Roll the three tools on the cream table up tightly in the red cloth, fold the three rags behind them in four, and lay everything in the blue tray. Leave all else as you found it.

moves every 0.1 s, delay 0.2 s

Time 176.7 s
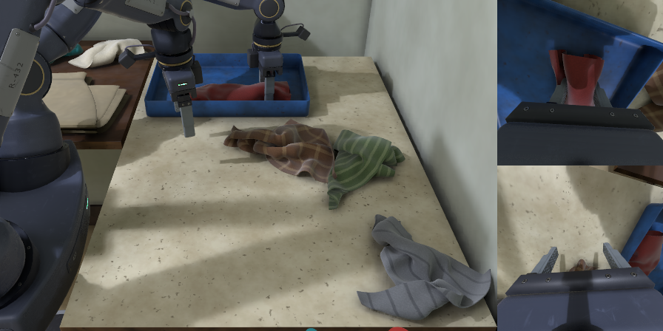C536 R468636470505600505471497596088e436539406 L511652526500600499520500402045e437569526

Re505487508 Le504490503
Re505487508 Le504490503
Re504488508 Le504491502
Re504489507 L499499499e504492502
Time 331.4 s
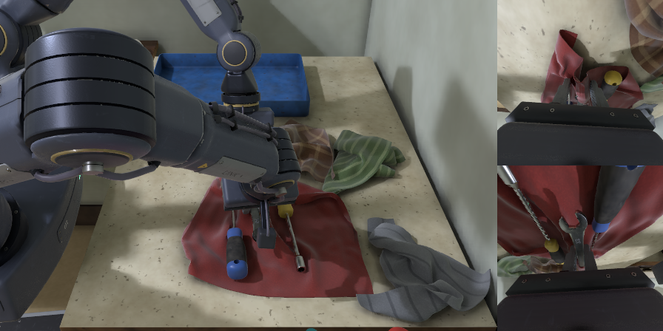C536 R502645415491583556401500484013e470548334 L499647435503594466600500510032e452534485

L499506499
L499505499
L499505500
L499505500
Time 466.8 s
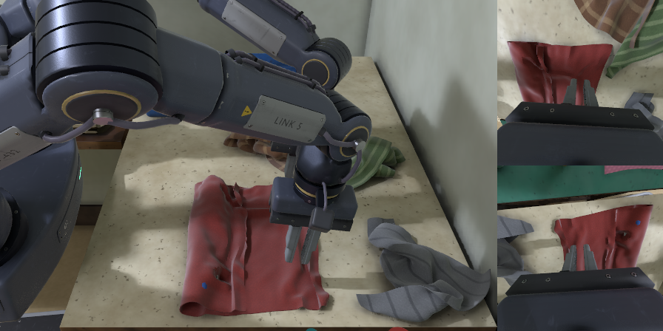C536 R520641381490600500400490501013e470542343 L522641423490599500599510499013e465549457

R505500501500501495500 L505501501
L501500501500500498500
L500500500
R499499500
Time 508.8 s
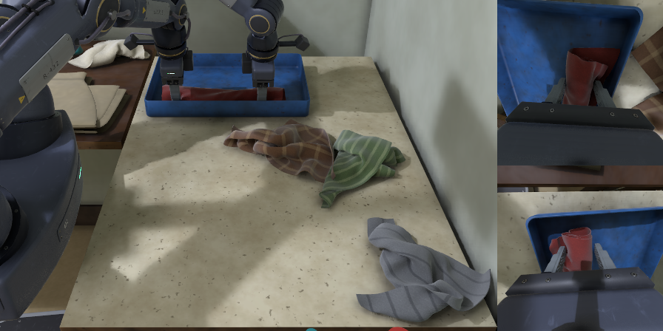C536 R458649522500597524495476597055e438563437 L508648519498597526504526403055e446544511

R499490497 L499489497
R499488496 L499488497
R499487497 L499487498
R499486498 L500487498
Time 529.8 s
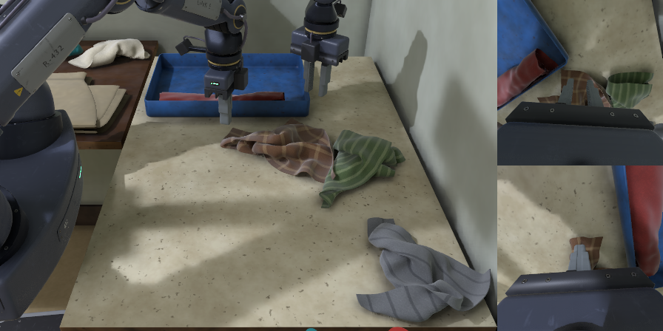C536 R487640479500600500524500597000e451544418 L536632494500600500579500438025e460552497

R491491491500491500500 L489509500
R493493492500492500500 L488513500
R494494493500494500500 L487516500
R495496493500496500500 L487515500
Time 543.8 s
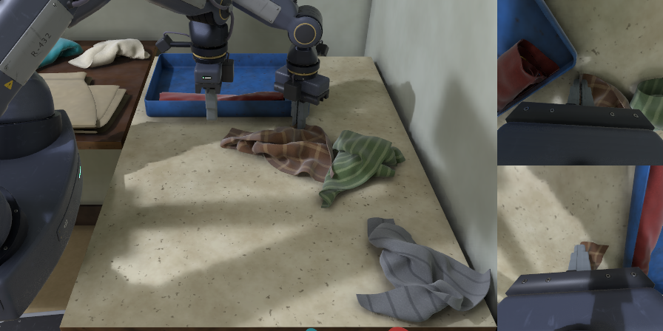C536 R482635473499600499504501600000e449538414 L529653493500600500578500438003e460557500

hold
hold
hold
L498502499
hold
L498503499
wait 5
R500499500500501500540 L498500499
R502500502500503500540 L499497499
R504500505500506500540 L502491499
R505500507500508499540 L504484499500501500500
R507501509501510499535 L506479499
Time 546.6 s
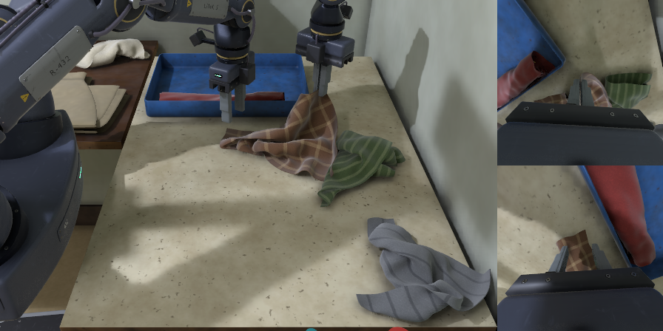C536 R493641487500600499548500588045e451556426 L539632494499600500578501437003e463556495

hold
hold
hold
R499501499500499500500
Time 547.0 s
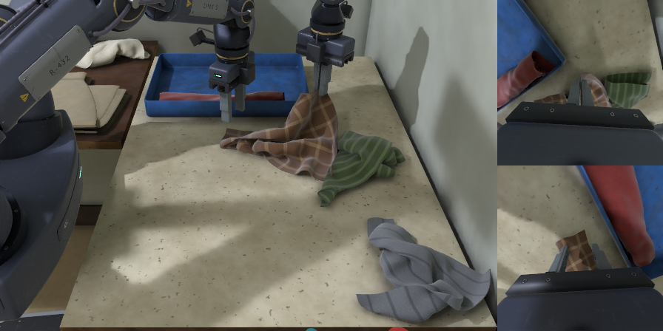C536 R493641487500600500548500588045e451555425 L539632494499600500578501437003e463556495

R499503499500498500500
R498506499500495500500
R497508500500493500500
R496511500500492500500
R497512500500492500500
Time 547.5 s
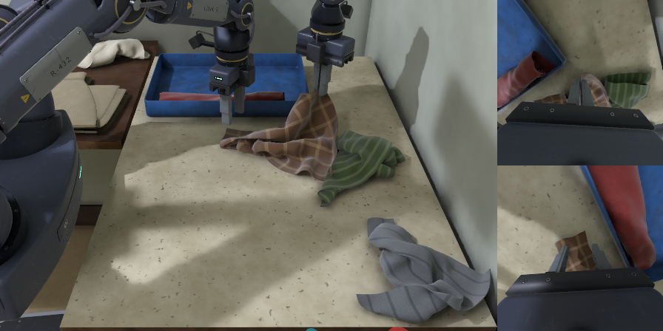C536 R492644487500600500542500591045e451557426 L539632494499600500578501437003e463556495

R497512500500493500500
R498511499500495500500
R498510499500496500500
R499509499
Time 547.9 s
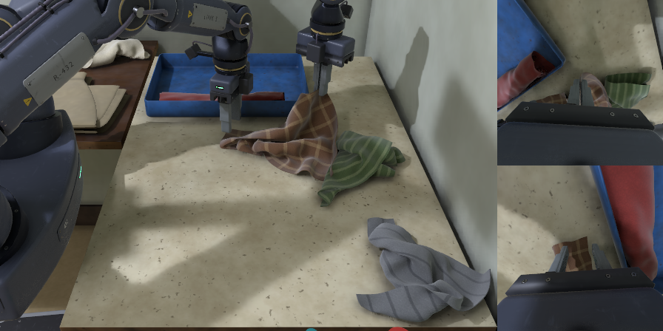C536 R491649487500600500533501594045e452559427 L539632494499600500578501437003e463556495

R499506499
R499504499
hold
hold
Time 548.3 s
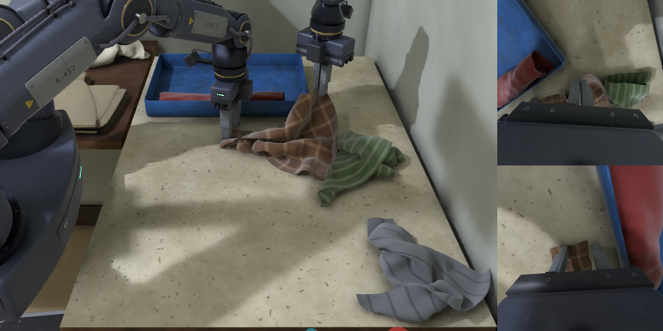C536 R491652487500600499531501595045e452561427 L539632494499600500578501437003e463556495

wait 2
R499500499
R499502499
R499504499
R500504499
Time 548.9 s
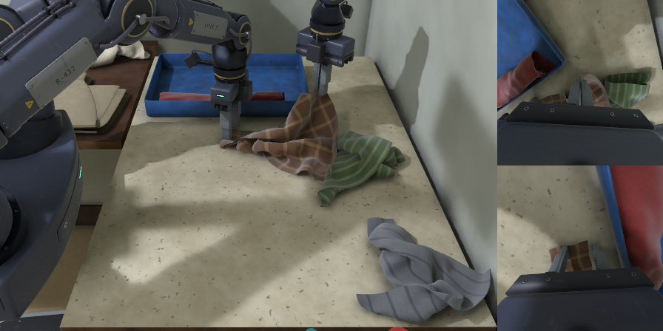C536 R491653487500600499532501595045e452562427 L539632494499600500578501437003e463556495

R499504498
R499504498501499500500
hold
hold
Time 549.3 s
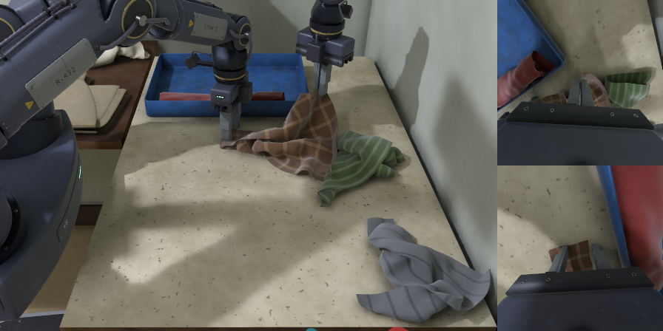C536 R491653487500600499531501595045e452562427 L539632494499600500578501437003e463556495

hold
R500504499500500500493
R500503499
hold
R499503498501500499504
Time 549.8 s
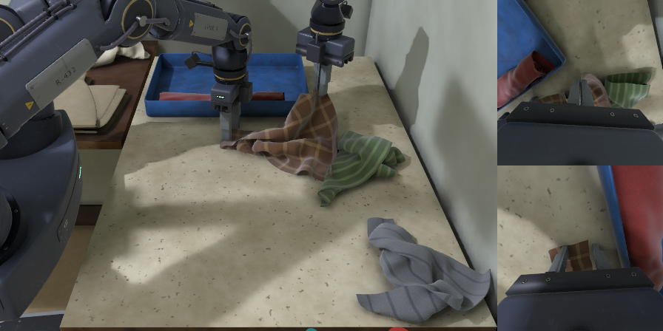C536 R491653487499600499531501595045e452562428 L539632494499600500578501437003e463556495

R499503499501500499493
R499503499501500500500
hold
R499503499501500500495
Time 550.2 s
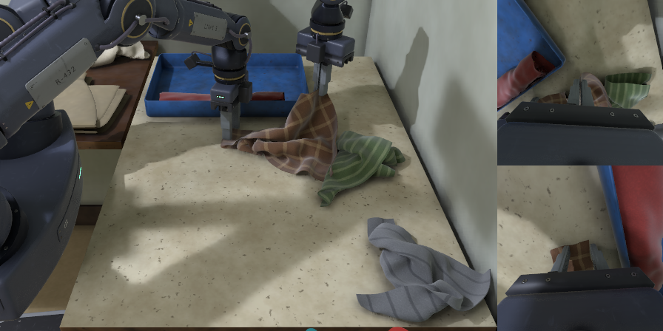C536 R491653487500600499531501595031e452562427 L539632494499600500578501437003e463556495

R499503499
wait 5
R499503499501500500493
hold
hold
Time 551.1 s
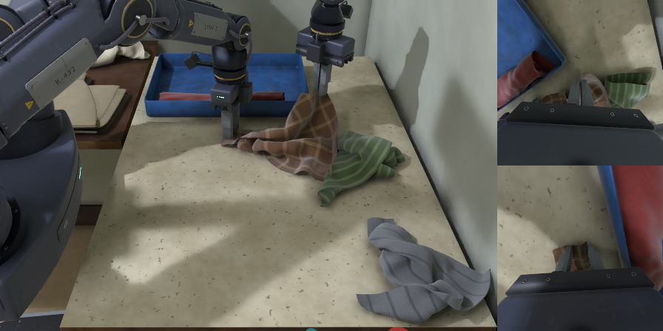C536 R491653487500600500531500595029e452562427 L539632494499600500578501437003e463556495

R499503499500500500493
hold
R499503499501500500493
R499503499501500500500
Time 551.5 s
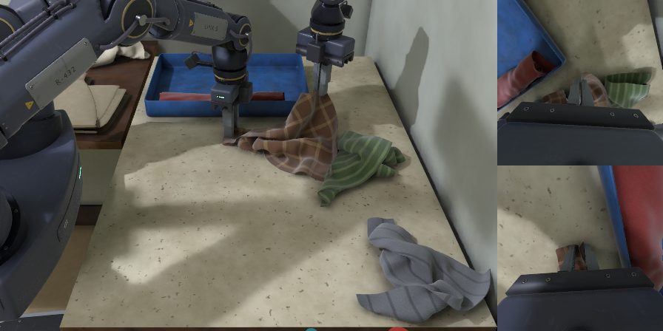C536 R491653487500600499531501595017e452562427 L539632494499600500578501437003e463556495

R499503499500500500496
R499503499500500500500
R499503499500500500497
hold
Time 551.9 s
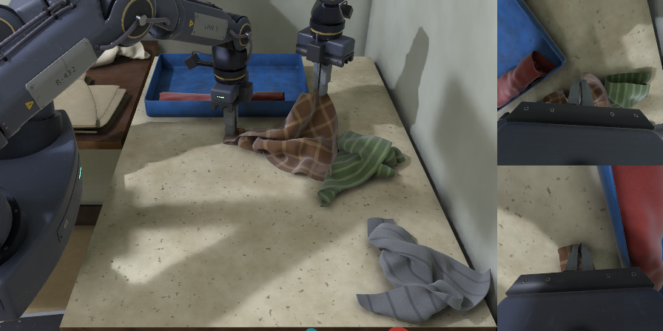C536 R491653487500600499531501595004e452562427 L539632494499600500578501437003e463556495

hold
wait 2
R499503498501500500504
hold
R499503498500500500500
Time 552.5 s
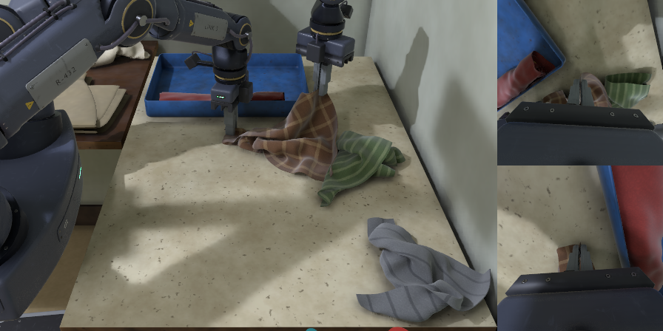C536 R491653487500600500531500595002e452562427 L539632494499600500578501437003e463556495

hold
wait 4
R498501498500499500500 L498497499
R497497497500498500500 L497493499500501500500
R496490497500496500500 L495487499
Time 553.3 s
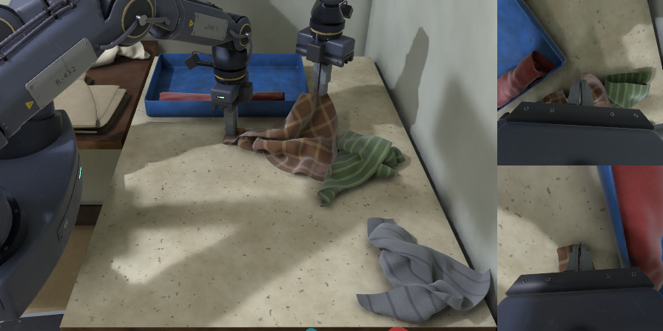C536 R491653487500600500531500595002e452561427 L539632494499600500578501437003e463556495

R495482496500494500500 L493482499500502499500
R494475495500492500500 L491477499500502499500
R493472494500490500500 L490474499500503500500
R493472494500490500500 L490474498500503500500
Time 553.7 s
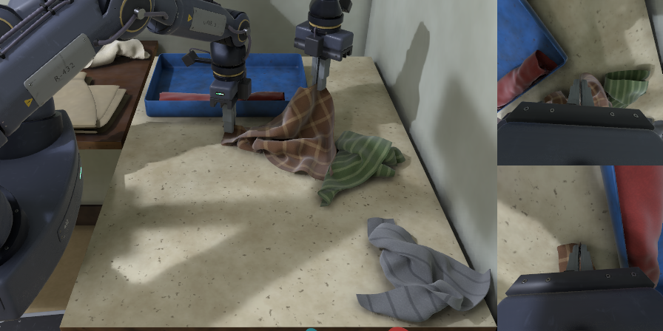C536 R490648486500600500525500597002e452556425 L537627494500600500576500436003e460551496

R493473493500490500500 L490476498
R492473491500489500500 L489478498500501500500
R491473489500488500500 L489480498500501500500
R491474488500487500500 L488482498
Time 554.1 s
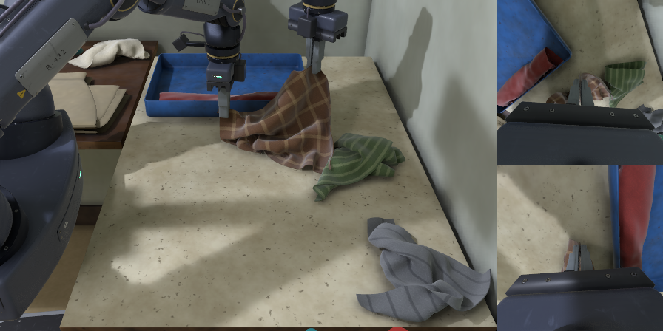C536 R487637484500600500510500599002e450547421 L534617494500600500575500433003e455544497

R491475488500488500500 L488483497
R491475487500487500500 L488483497
R490475486500487500500 L488483497
R491475486500487500500 L488483497
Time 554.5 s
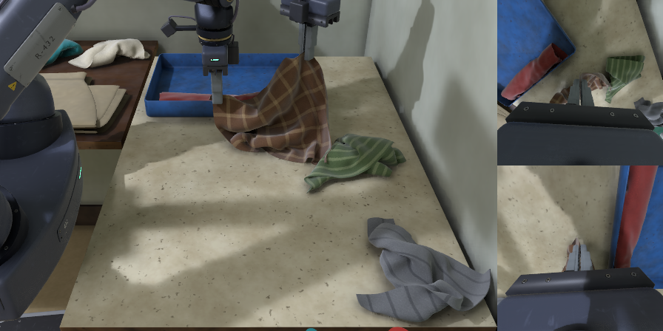C536 R483626479500600500490500600002e448538415 L529609493500600500574500433003e451538498

R491475487500488500500 L488483497
R491476486500488500500 L488484497
R491477486500488500500 L488485496500499500500
R492476483500487500500 L487485496500498500500
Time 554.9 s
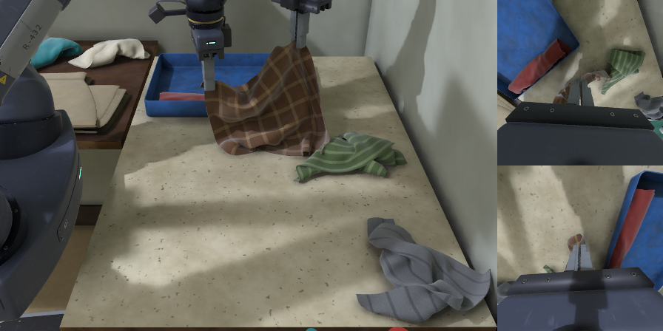C536 R480617475500600500475500597002e446530408 L525603492500600500574500433003e446534498

R493477482500488500500 L487486496500498500500
R493478481500488500500 L487486496500497500500
R493479480499487500500 L487486495500496500500
R493479479499487500500 L487487495500496501500
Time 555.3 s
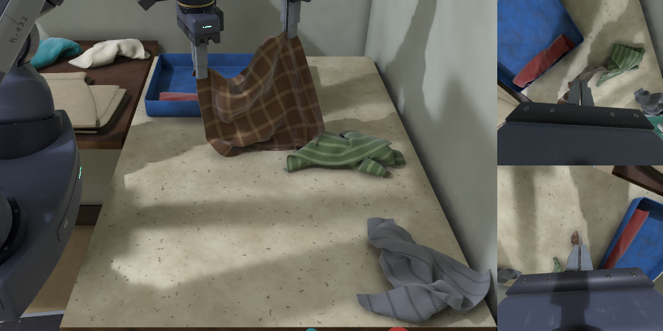C536 R477608468500600501458499591002e444523400 L520597491501600500576500435003e441529498

R493478479500487500500 L487487495500496501500
R493479480500488500500 L487487496500496500500
R493479480500488500500 L487487496500496500500
R493481482500489500500 L488488496500496500500
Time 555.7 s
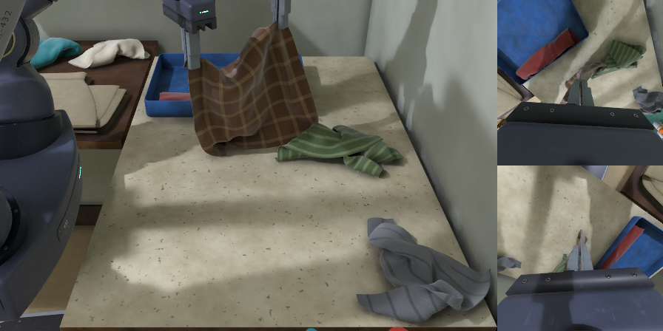C536 R475599460501600501442500582002e441518391 L515592490500600500579500439003e436525498

R495483483500490500500 L490490496500496500500
R496488488499493500500 L493493497
R497492492500495500500 L495495498500498500500
L497497498
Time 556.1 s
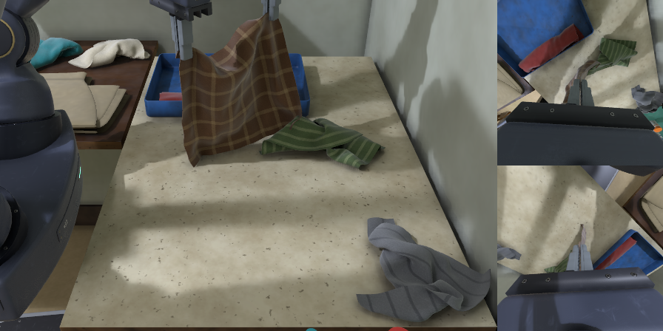C536 R473592453500600500431500572002e439515384 L511588489500600500583500444003e433523498

hold
R499499499
hold
hold
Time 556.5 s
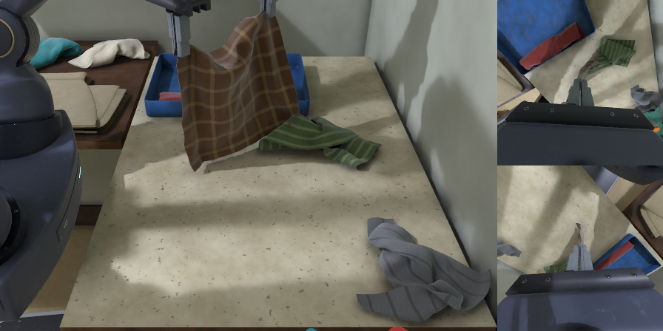C536 R472591452500600500429500570002e439514383 L510587488500600500583500445003e432522498

hold
hold
hold
hold
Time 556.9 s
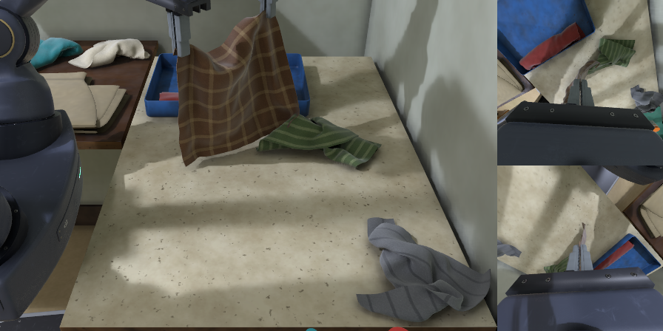C536 R472591452500600500429500570002e439514383 L510587488500600500583500445003e432522498

hold
hold
hold
hold
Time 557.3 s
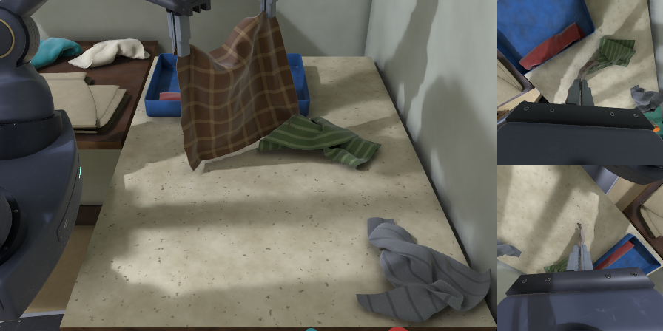C536 R472591452500600500429500570002e439514383 L510587488500600500583500445003e432522498

hold
hold
hold
hold
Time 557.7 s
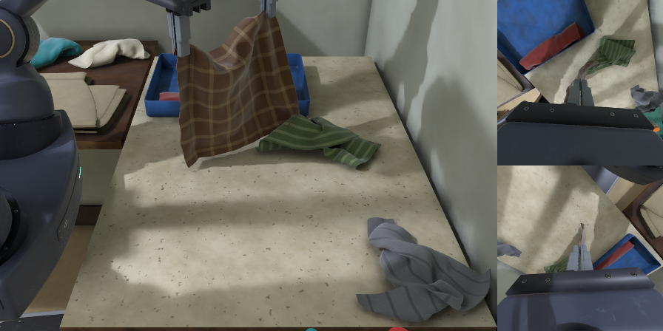C536 R472591452500600500429500570002e439514383 L510587488500600500583500445003e432522498

hold
hold
hold
hold
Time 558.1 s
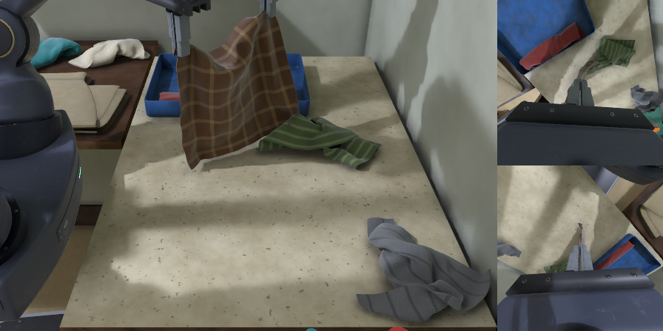C536 R472591452500600500429500570002e439514383 L510587488500600500583500445003e432522498

hold
R499497498 L499496499
R499493497500499500500 L499493498
R500486495 L500487496
R501480492499499501500 L500482494
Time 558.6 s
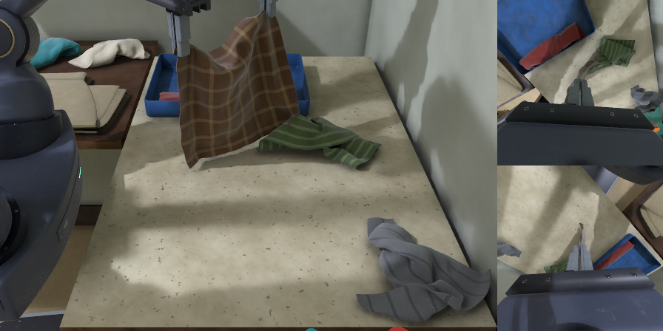C536 R472590452500600500429500570002e439514382 L510587488500600500583500445003e432522497

R501476490499498501500 L501477493
R501473490500497500500 L501474493
R502472489500497500500 L501473493
R502472489500497500500 L500474493
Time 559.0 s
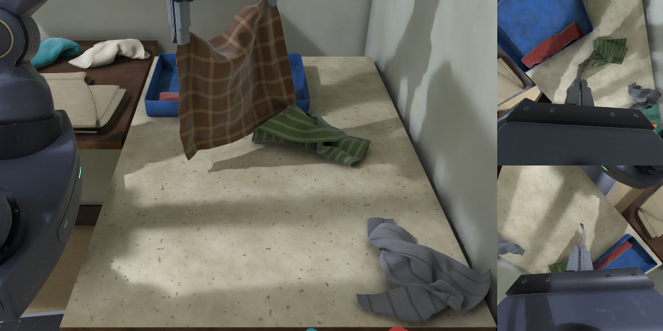C536 R473582449500600500427500568002e437513379 L511579486500600500583500445003e433521495

R502474489500497500500 L500474492500499500500
R502474488500497500500 L499474491
R503475487500496500500 L499475491500498500500
R503475487500495500500 L499476491500497500500
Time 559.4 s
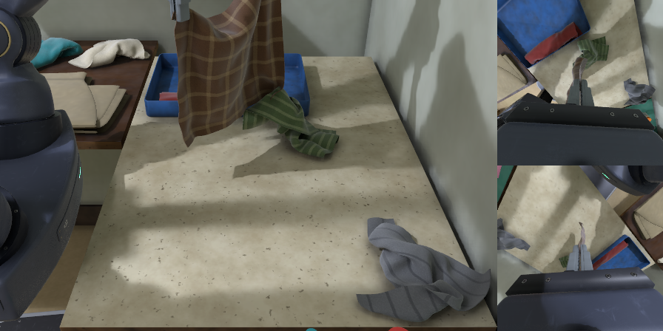C536 R474571445500600500424500565002e436512376 L511568484500600500584500445003e434521493

R503478489500495500500 L499478492
R502481490500496500500 L499480493501498500500
R501487493 L499486495
R500491495 L499491497
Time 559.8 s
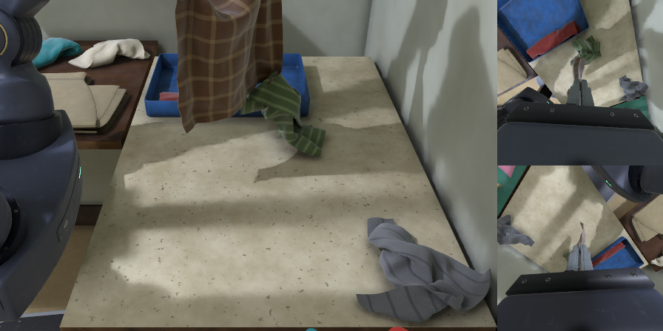C536 R475561440499600500420499560002e435511373 L511559480500600500585499448003e436521489

R500495497500499500500 L499496498
hold
hold
hold
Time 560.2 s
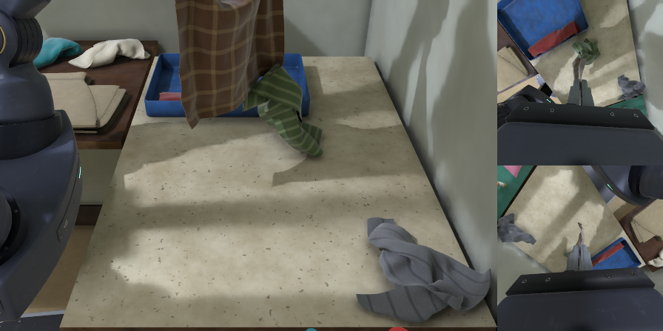C536 R476558438499600500419499559002e435511373 L511556479500600500586500448003e437521488

hold
hold
R498500500
hold
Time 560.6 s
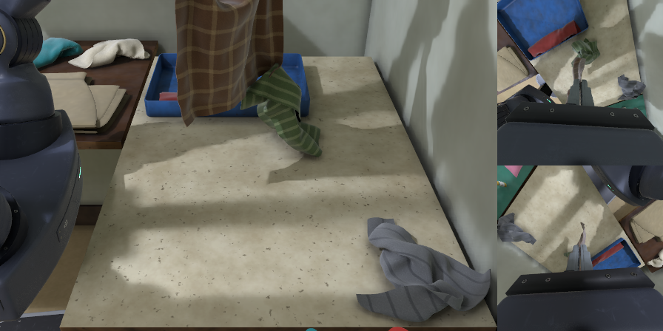C536 R476558438499600500419499559002e435511373 L511556479500600500586500448003e437521488

hold
hold
hold
hold
